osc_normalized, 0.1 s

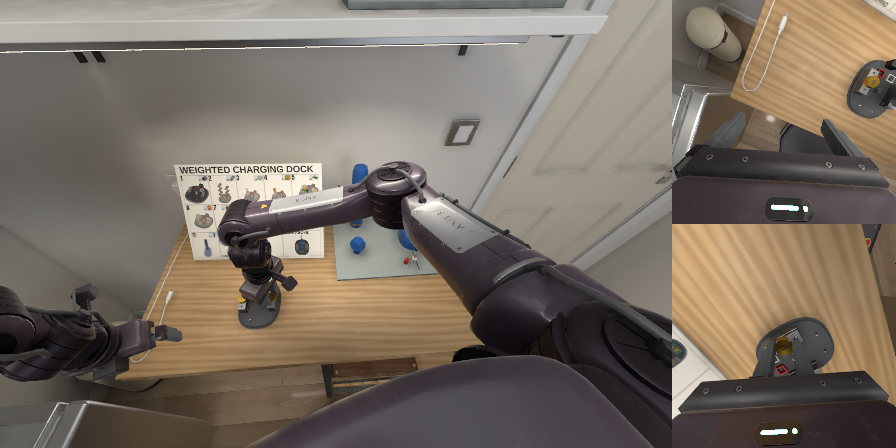R 471 15 49, 1 0 -100, -70 71 0, 24. L 412 270 135, 24 0 -97, 0 -100 0, 110. Base. Camera 129 -29 675, 61 -27 -75, -40 -92 0

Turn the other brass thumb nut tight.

[0.000, 0.000, 0.000, 0.000, 0.000, 0.000, 0.29, 0.000, 0.000, 0.000, 0.000, 0.000, 0.000, -1.00, 0.000, 0.000, 0.000]
